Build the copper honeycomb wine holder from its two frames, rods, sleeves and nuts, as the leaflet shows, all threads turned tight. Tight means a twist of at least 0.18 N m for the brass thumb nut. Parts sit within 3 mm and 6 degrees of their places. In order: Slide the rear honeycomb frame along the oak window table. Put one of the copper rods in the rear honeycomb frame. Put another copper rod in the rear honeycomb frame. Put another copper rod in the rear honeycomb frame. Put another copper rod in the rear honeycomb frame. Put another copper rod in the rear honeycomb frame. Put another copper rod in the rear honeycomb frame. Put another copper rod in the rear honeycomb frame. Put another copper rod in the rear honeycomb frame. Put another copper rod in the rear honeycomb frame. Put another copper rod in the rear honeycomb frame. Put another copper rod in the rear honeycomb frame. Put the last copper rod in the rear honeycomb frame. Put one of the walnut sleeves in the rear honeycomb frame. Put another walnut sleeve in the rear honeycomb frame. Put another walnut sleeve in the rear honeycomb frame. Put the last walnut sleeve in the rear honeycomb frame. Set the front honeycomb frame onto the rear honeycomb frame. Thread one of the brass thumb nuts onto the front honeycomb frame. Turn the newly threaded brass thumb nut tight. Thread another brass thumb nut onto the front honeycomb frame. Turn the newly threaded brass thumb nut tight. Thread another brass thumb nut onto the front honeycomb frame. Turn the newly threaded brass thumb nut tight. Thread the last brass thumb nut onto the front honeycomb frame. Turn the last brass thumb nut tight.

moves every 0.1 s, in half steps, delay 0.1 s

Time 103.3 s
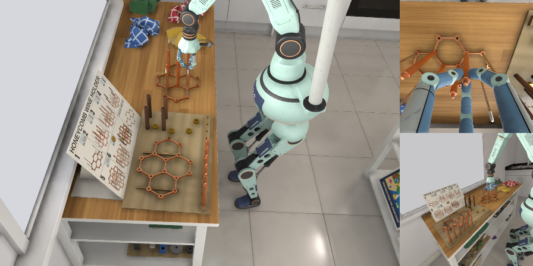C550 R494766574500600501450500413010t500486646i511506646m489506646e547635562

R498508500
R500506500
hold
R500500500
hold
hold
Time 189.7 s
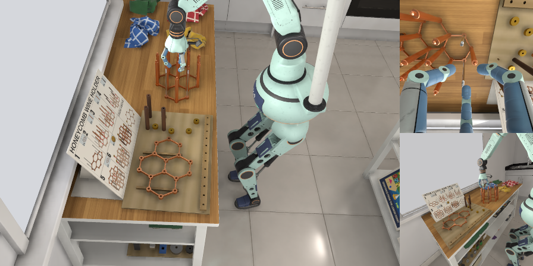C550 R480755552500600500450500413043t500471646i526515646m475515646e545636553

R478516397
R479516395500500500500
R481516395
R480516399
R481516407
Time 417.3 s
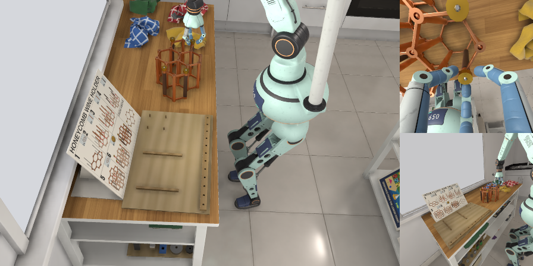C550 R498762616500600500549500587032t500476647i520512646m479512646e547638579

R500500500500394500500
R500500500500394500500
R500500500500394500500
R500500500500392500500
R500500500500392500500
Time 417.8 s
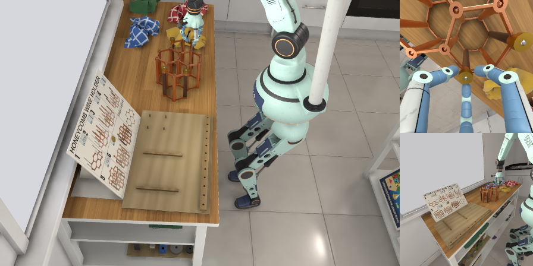C550 R498762616500600500452500588032t500476647i521512646m479512646e547638579

R500500500500394500500
R500500500500394500500
R500500500500392500500
R500500500500392500500
R500500500500394500500
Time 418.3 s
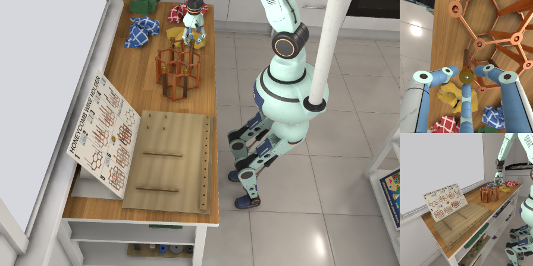C550 R498762616500600500400500505032t500476647i521512646m479512646e547638579

R500500500500394500500
R500500500500394500500
R500500500500392500500
R500500500500394500500
R500500500500394500500
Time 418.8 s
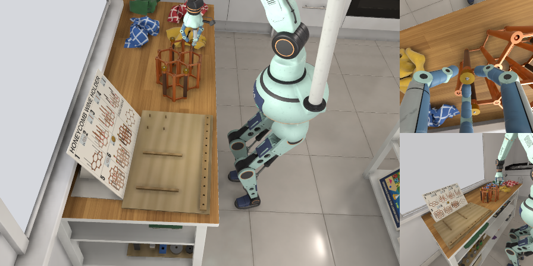C550 R498762616500600500442500418032t500476647i521512646m479512646e547638579

R500500500500394500500
R500500500500392502500
R500500500500392502500
R500500500502392500500
R500500500502400500500
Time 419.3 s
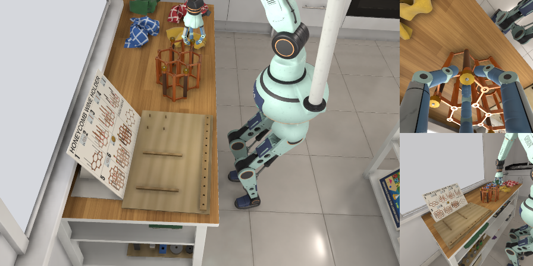C550 R498762616500600500539500408032t500476647i521512646m479512646e547638579

R500500498500438500500
hold
R500500500
R500500500500500500500
hold
Rt500505500i497498501m503498501
R500500502500504500500
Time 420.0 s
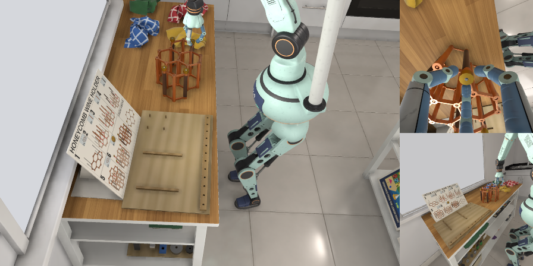C550 R498762616500600500562500422031t500477647i520512647m479512646e547638579

R500498502500508500500t500505500i496497500m504498500
R500498502500512500500t500501499i498498499m502499499
R500500500500516500500t500505498i494496497m506496497
R500500500500528500500t500508497i490494495m510494495
R500500500500542500500t500509496i488494494m513493494
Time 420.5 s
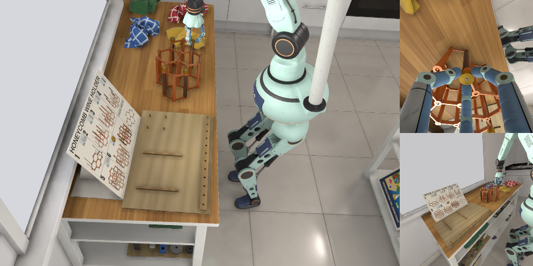C550 R498762616500600500550500413021t500483646i516508646m483510646e547638579

R500500500500570500500t500505498i492497496m508494496
R500500500500594500500
R498500500500606500500t500505498i491497496m508493496
R498500500500608500500t500506497i489496495m509493495
R498500502500606500500t500507497i488496495m510492495
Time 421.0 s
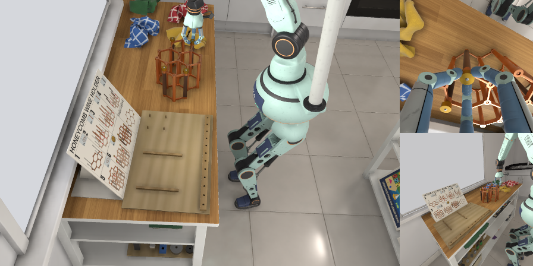C550 R498762616500600500469500405020t500483646i516508646m484510646e547638579

R498500502500606500500t500508497i487496495
R498498502500606500500
R498500502500608500500i486496494
R498500502500608500500
R498500502500608500500
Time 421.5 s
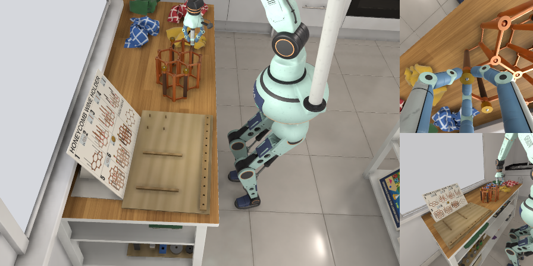C550 R498762616500600500403500476020t500483646i517508646m485510646e547638579

R498500504500606500500
R498500504500606500500
R498500504500606500500
R498500504500608500500i486498494m509492495
R500500504500606500500
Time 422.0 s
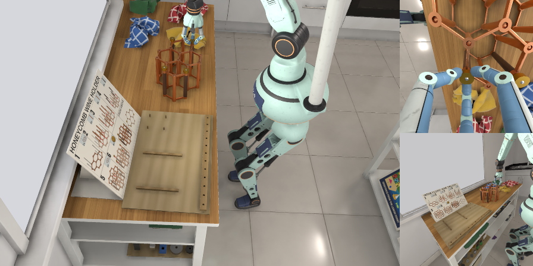C550 R498762616501600500428501569020t500483646i516507646m484510646e547638579

R500500504500602500500
R500500504500584500500
R500500504500564500500i486501495m508491495
R500500502500554500500
R500500500500482500500i485503495m506489495
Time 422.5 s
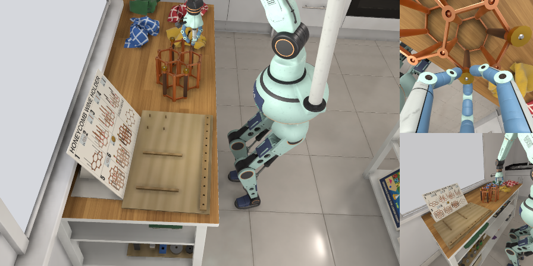C550 R497762616500600499492501600020t500483646i517505646m486512646e547638579

hold
R502500502500482500500
R502500502
hold
R502500502500502500500t501513493i481498491m513486491
R502500502500506500500t501518490i475494486m519483486
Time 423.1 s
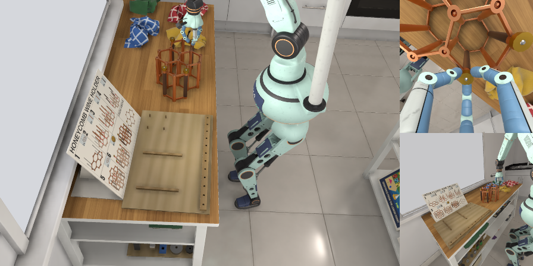C550 R497762616500600499474501597020t500483646i516508646m484510646e547638579

R502500502500510500500t501518490m520482486
R502500502500514500500t501518490i475494486
R502500502500520500500
R502500502500530500500t501518490i475495486m519481486
R502500500500532500500
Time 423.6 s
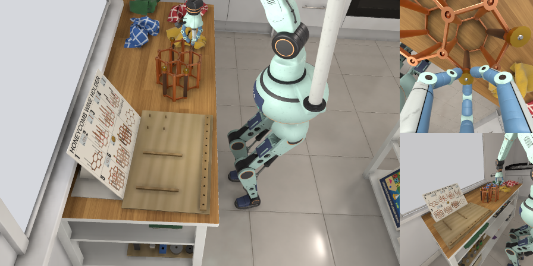C550 R497762616500600499488501599019t500484646i516507645m485511646e547638579

R502500500500524498500
R502500502500516498500t501518490i474495486m517479486
R500500500500514500500
R500500500500514500500t501518490i477491486m514479487
R500500500500496500500
